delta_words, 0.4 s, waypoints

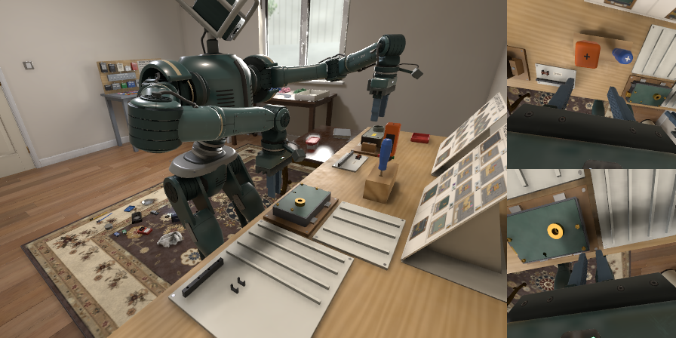R 46 363 636, 0 100 0, -60 0 -80, 17. L 407 210 853, -1 100 1, -65 0 -76, 63. Base. Camera 454, -1 42 91, 100 3 0

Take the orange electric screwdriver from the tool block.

R left 70 up 30 near 60 cw 1 open 13 L right 46 near 14 ccw 5 tipright 1 close 3 B500500500
